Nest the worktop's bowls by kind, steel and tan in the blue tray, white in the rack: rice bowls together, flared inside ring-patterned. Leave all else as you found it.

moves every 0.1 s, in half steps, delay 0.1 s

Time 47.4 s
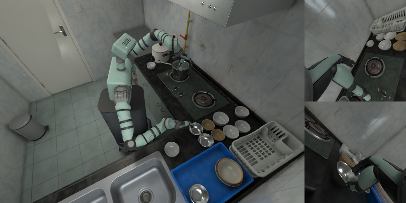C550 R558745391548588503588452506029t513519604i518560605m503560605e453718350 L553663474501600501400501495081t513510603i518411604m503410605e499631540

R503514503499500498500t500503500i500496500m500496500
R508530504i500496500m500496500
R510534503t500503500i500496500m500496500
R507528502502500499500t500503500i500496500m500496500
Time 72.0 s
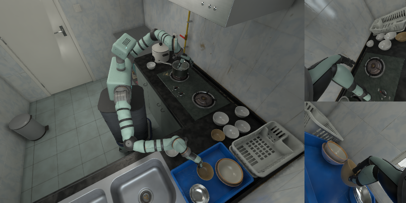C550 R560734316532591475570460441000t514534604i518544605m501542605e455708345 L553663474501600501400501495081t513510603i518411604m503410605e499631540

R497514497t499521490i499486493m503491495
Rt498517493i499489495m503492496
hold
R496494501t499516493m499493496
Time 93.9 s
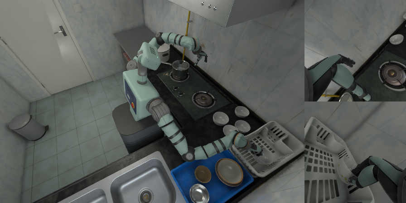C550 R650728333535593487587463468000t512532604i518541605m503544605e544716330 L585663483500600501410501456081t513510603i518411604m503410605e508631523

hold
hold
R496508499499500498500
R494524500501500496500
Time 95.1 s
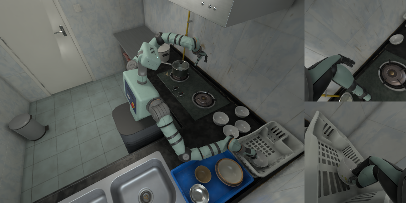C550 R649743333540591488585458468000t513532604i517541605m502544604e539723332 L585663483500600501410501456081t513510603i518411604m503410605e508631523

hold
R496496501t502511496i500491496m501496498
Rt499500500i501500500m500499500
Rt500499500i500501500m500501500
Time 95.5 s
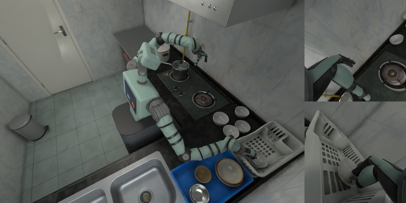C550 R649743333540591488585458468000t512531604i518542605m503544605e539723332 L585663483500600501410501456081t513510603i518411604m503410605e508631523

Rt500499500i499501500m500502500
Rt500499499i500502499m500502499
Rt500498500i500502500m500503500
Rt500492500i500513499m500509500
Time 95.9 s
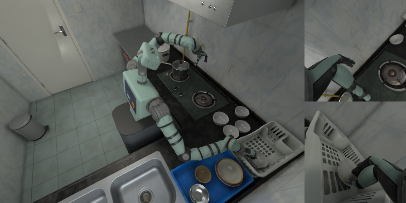C550 R649743333540591488585458468005t512528604i518544605m502546604e539723332 L584663483500600501410501456081t513510603i518411604m503410605e508631523

R498494501t501486500i499516500m500513501
R496488501t501486500i500513500m501511501e504490494
R494478502t500492500e504488492
R491464505500498500500t500501500
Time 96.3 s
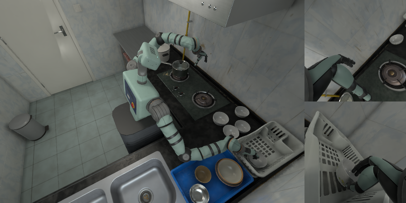C550 R649741333540591488585458468032t513514604i517559605m503559605e539722331 L585663483500600501410501456081t513510603i518411604m503410605e508631523

R486450514500496500500t500504500
R478440527499490498500t500504500
R468436541499480498500
R461444557499472498500
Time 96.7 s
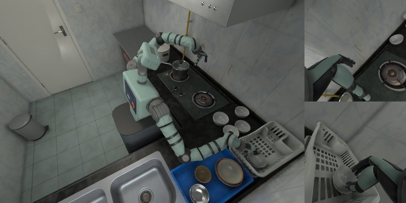C550 R645729339542590491587457476029t513518604i518560605m503560605e537718327 L585663483500600501410501456081t513510603i518411604m503410605e508631523

R457454569501468497500
R456468571501466497500
R459478568501464496500
R460486567501464496500
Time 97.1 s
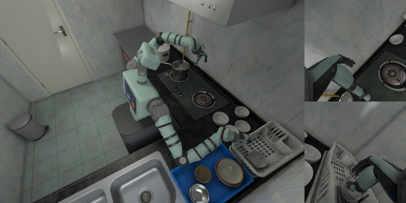C550 R636722354545589502589455498029t513518604i518560605m503560605e532716322 L584663483500600501410501456081t513510603i518411604m503410605e508631523

R460490565501464497500
R462494565501464497500
R464498564501462497500
R464500564501462497500
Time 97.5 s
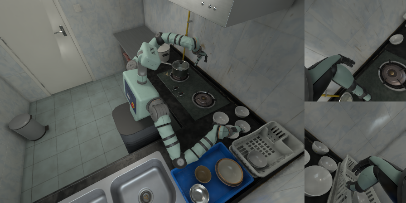C550 R628722369545588514585453522029t513518604i518560605m503560605e528713319 L584663483500600501410501456081t513510603i518411604m503410605e508631523

R464502564501464497500
R464508566501464496500
R465514568502464495500
R466524572503464497500
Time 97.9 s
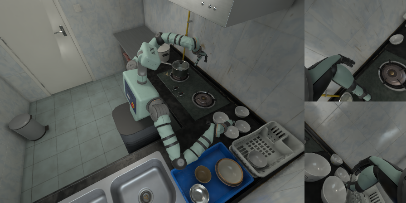C550 R621724384543587526575450544029t513518604i518560605m503560605e528710318 L584663483500600501410501456081t513510603i518411604m503410605e508631523

R468536571501464497500
R476550562501468497500
R485558548501472497500
R493548528501482497500
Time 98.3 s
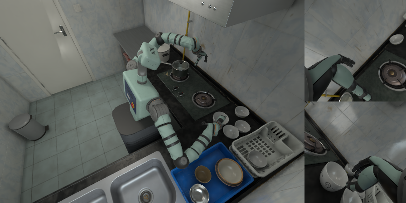C550 R616735398537586536561448560029t513518604i518560605m503560605e532709319 L584663483500600501410501456081t513510603i518411604m503410605e508631523

R498532511500490500500
R498514505
hold
hold
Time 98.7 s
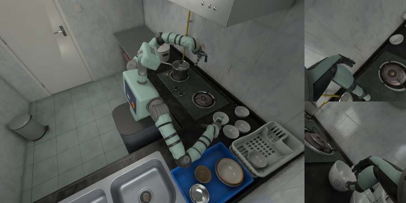C550 R616740399535586538558448563029t513518604i518560605m503560605e533709319 L584663483500600501410501456081t513510603i518411604m503410605e508631523

hold
R500516506t500504500i500496500m500495500
R504534511500498500500
R504536511i500496500m500495499
R503530509t500503500i500496500m500494499
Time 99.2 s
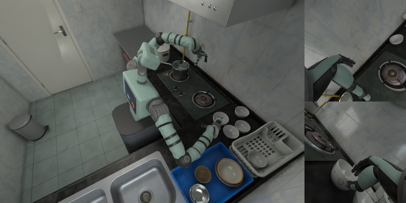C550 R617745401535586538558448563022t513522604i518557605m503556605e535711321 L584663483500600501410501456081t513510603i518411604m503410605e508631523

R502518506t500503500i500496500m500495500
R499508504t500503500i500496500m500496500
R497502503t500503500i500496500m500496500
Rt500503500i500496500m500495500
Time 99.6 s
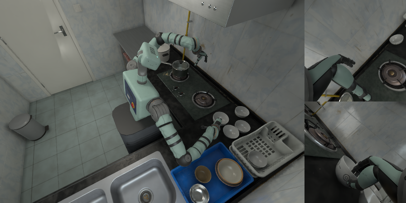C550 R618749402535586538558449563014t513525604i518552605m503550605e535713323 L584663483500600501410501456081t513510603i518411604m503410605e508631523

Rt500504500i500496500
Rt500504500i500495500m500495500
Rt500504500i500495500m500495500
Rt499504500i500495500m500500499
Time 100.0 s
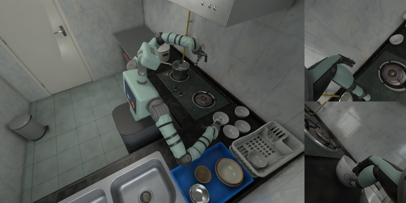C550 R618749402535586538558449563005t513529604i518547605m503545606e535713323 L584663483500600501410501456081t513510603i518411604m503410605e508631523

Rt499504500i500496500m500501499
Rt500501500m500499500
Rt501508497i499493497m500494498
Rt502517493i499487494m501492497
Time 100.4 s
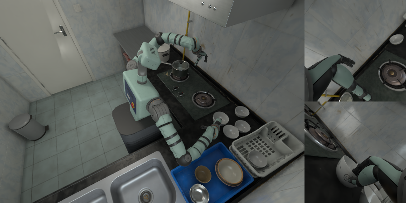C550 R618749402535586538558449563001t513531605i518544606m503545605e535713323 L584663483500600501410501456081t513510603i518411604m503410605e508631523

Rt503524488i499484491m501491495
Rt503523489
Rm500491495
Ri499484492
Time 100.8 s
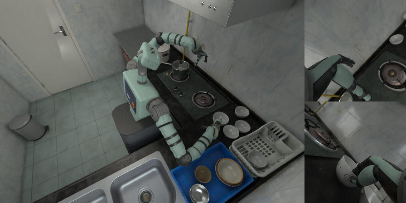C550 R618750402535586538558449563000t513533603i517543605m504543605e535713323 L585663483500600501410501456081t513510603i518411604m503410605e508631523

hold
R498486501
R498474501e500500500
R499454498500502500500
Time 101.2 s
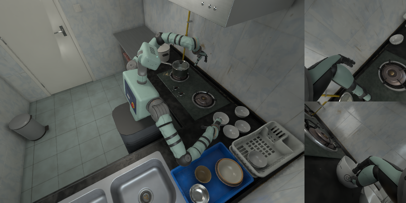C550 R618748402535586538558449563000t512533604i518543605m501543605e535713322 L585663483500600501410501456081t513510603i518411604m503410605e508631523

R504432494500506500500
R510414488500514500500
R520408480500520500500
R533414469500524500500
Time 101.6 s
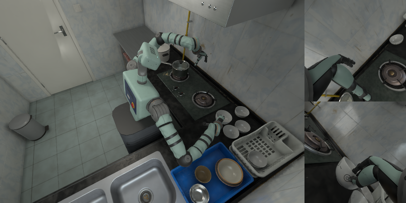C550 R620733399536586535563450559000t513533604i518543605m501543605e536709321 L584663483500600501410501456081t513510603i518411604m503410605e508631523

R545424458501526502500
R556436450499530503500
R563450443499532503500e526492512
R565466438498534501500
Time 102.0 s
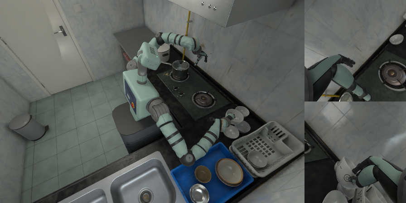C550 R632719389541588526575452545000t513533604i518543605m501543605e541704322 L585663483500600501410501456081t513510603i518411604m503410605e508631523

R569478437498534501500
R571486436499534503500
R570492434497534503500
R570498434496534501500
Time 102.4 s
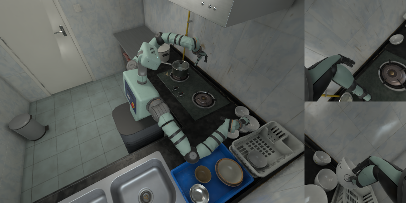C550 R648715374543589515586455525000t513533603i518543605m501543605e548703326 L585663483500600501410501456081t513510603i518411604m503410605e508631523

R571502436498532501500
R569510437498530501500i498483491m503490495
R567516438496528501500
R558526447496524499500
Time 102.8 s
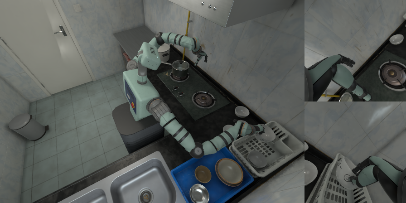C550 R664718359543590504590457504000t513533604i518543605m502543605e557703334 L585663483500600501410501456081t513510603i518411604m503410605e508631523

R546534458497520499500
R527532475497512499500
R509524490497506499500
R499512498
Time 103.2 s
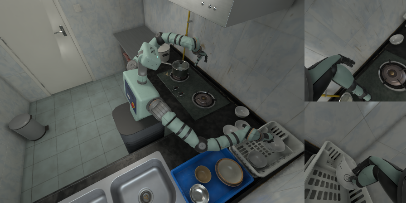C550 R673725351542591498591458494000t513533604i518543605m502542605e561705340 L585663483500600501410501456081t513510603i518411604m503410605e508631523

hold
hold
hold
R496508506498502494500
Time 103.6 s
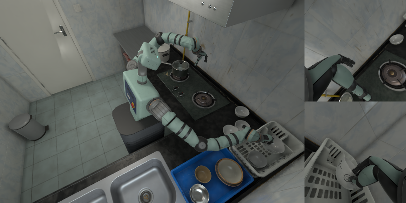C550 R673727350542591497591458493000t513533604i518543605m502542605e561705340 L584663483500600501410501456081t513510603i518411604m503410605e508631523

R495522508497502492500
R494534506496502489500
R494542506497502486500
R494538506498500488500
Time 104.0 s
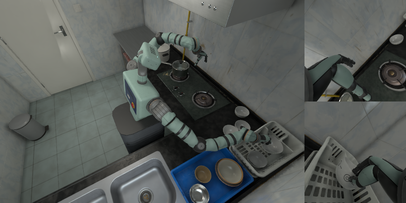C550 R673733351547588494588452493000t513533604i518543605m502542605e559712342 L585663483500600501410501456081t513510603i518411604m503410605e508631523

R494530502
R494518502499500496500
R494508502
Rt502522490m502490494
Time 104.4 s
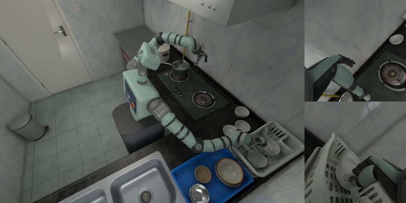C550 R673740352551586494586449494000t513533604i518543605m502542605e557715343 L585663483500600501410501456081t513510603i518411604m503410605e508631523

hold
R496494501
Rm497493496
R498496501500500500500t501517493i499488494m497494497
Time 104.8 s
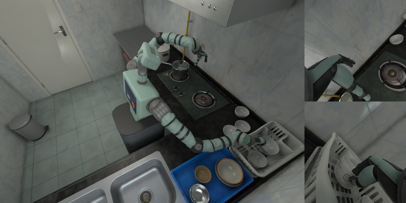C550 R673741352551586493586449494000t513533604i518543605m507542605e557715343 L585663483500600501410501456081t513510603i518411604m503410605e508631523

Rt500506498i499496498m499498499
R496496501t501499500i501500500m502500500
Rt501498500i502501500m503501500
Rt501498500i501501500m502501499
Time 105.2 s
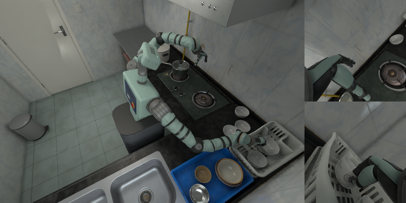C550 R673741352551586493586449494000t513531604i517544605m506544606e558715343 L585663483500600501410501456081t513510603i518411604m503410605e508631523

R496494501t500498500i500502500m501502499
Rt500495500i500508500m501507499
Rt500488500i500514500m500511500
R496492499t500486500i500513501m499512500
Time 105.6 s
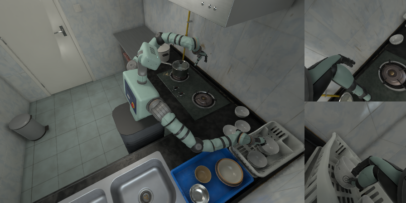C550 R673741352551586494586449494010t513526604i518548605m508549605e558715343 L584663483500600501410501456081t513510603i518411604m503410605e508631523

R496486499t500491500m497508500
R494476502t500499500
R489460504i500502500m497501500
R479446506500498500500t500503500m498501500
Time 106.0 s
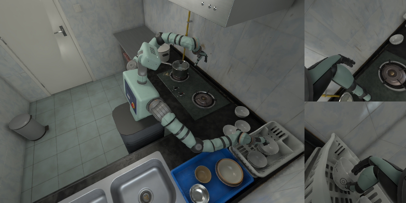C550 R672737352551586493586449494030t513517604i518559606m505559605e557714341 L585663483500600501410501456081t513510603i518411604m503410605e508631523

R460434514502494499500
R442428523501490497500
R424440532501484497500
R412456538501482497500
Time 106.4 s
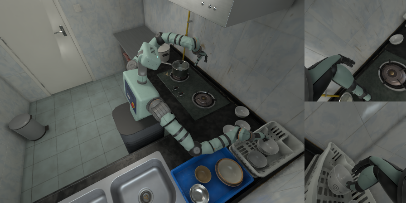C550 R663724356552585497585448498028t513519604i518560606m503560605e549712332 L585663483500600501410501456081t513510603i518411604m503410605e508631523

R405472543502480495500
R402488548503478497500
R402504548503476497500
R404518547503476497500
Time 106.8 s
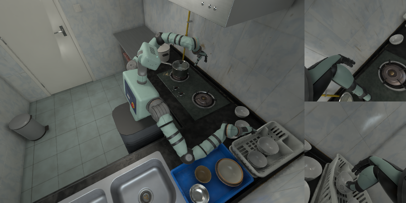C550 R643719366555583506583445510028t513519604i518560606m503560605e535713323 L584663483500600501410501456081t513510603i518411604m503410605e508631523

R414540544503478497500
R428562541501480497500
R454576531501482497500
R476582521501484497500
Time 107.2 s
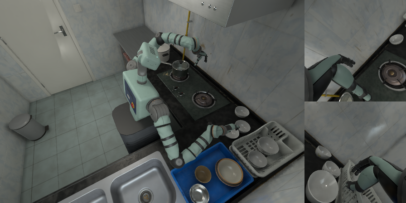C550 R626730375555582515579443522028t513519604i518560606m503560605e522721322 L584663483500600501410501456081t513510603i518411604m503410605e508631523

R490564512501490497500
R497538503502494499500
R498516501
hold
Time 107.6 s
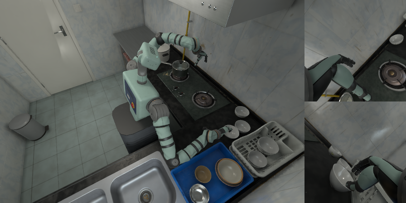C550 R624743377555581520576441527028t513519604i518560606m503560605e520725324 L585663483500600501410501456081t513510603i518411604m503410605e508631523

hold
hold
R501516504t500504500i500494500m500495500
R506534506
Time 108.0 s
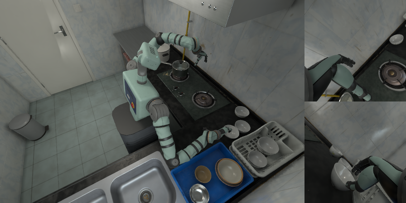C550 R625745378555581520576442527026t513520604i518558606m503559605e520725324 L584663483500600501410501456081t513510603i518411604m503410605e508631523

R506534506t500504500i500494500m500495500
R504528505t500504500i500494500m500495500
R503520501i500494500m500495500
R501510502t500503501i500493500m500495500
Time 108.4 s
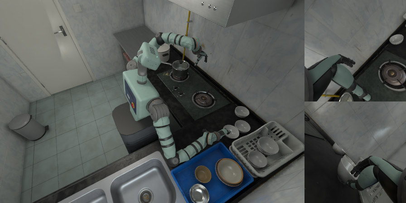C550 R626752378555581520576441527014t513525604i518550606m503552606e520729327 L585663483500600501410501456081t513510603i518411604m503410605e508631523

Rt500504500i500493499m500494499
Rt500505500i500493500m500494500
R498496501t500506500m500495500
Rt500505500i500498500m500495500
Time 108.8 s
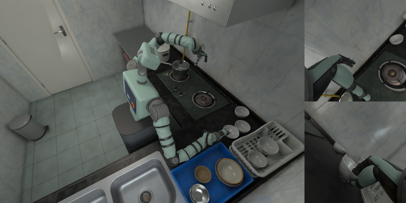C550 R627753379555581520576441527003t513530605i518544606m503545605e520729328 L584663483500600501410501456081t513510603i518411604m503410605e508631523

Rt500505500i500500499
Rt500505498i499495498m500498499
Rt501515494i498489495m500496497
Rt502523489i498483492m501492495
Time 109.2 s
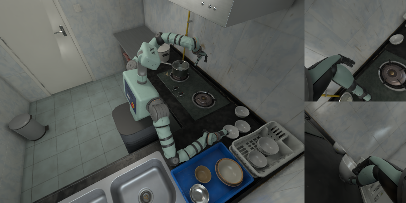C550 R627753379555581520576441527000t513532604i517543605m503544605e520729328 L584663483500600501410501456081t513510603i518411604m503410605e508631523

Rt503524488i499483492
Ri499482492m501492496
hold
Rt503522489
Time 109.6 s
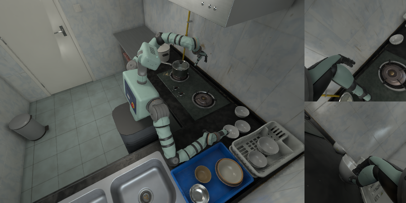C550 R627753378555581520576442527000t513533604i518542605m505543605e520729328 L584663483500600501410501456081t513510603i518411604m503410605e508631523

Rt503523489
hold
R496494501i498485492
R490490502
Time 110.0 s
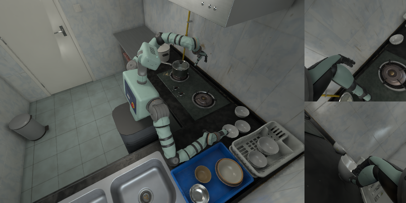C550 R627753379555581520576442527000t513532604i518541605m505543605e520729328 L585663483500600501410501456081t513510603i518411604m503410605e508631523

R484482504
R487458505499502498500
R492434503499504498500
R498412501500510500500
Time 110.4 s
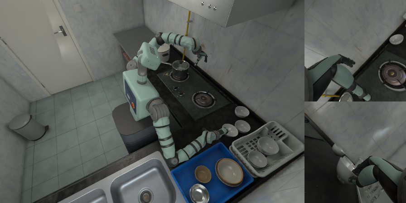C550 R625745379556581519577441526000t512532604i517541605m505543605e520728326 L584663483500600501410501456081t513510603i518411604m503410605e508631523

R503400501500518500500t504524489m499491495
R506396500499524498500e539498514
R512394498501528497500
R521396493500530500500
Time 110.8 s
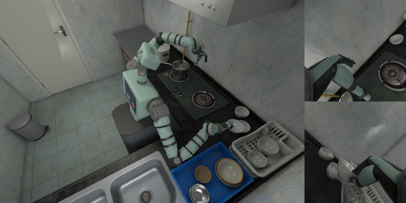C550 R627723378558581509580441513000t512533604i517541605m505543605e527727328 L584663483500600501410501456081t513510603i518411604m503410605e508631523

R532406488500532500500
R552426479499534498500
R570450471499534498500
R583474466499536498500
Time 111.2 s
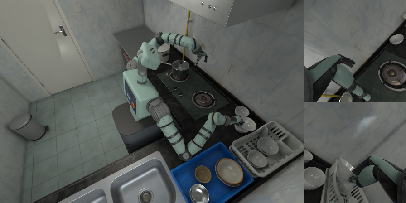C550 R638708373558581495581442493000t512533604i517542605m505543605e544724336 L585663483500600501410501456081t513510603i518411604m503410605e508631523

R589492464499536498500
R589502464499534498500e560480549
R589510464499532498500t505523489m499491494e557474547
R587518464497532499500e555474552
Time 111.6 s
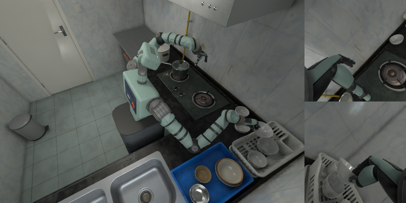C550 R659709364554582480577442472000t512533604i517542605m506543605e557720347 L585663483500600501410501456081t513510603i518411604m503410605e508631523

R581528466497528499500e551472554
R568542471499524498500e539478550
R550552480499518498500e528484543
R526544491499512496500t506524489m498490494
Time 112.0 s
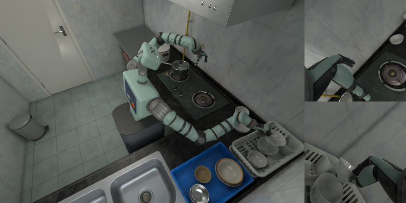C550 R674719357549582470570442458000t513533604i517542605m506543605e566715357 L585663483500600501410501456081t513510603i518411604m503410605e508631523

R508530497499506496500
R500514500
hold
hold
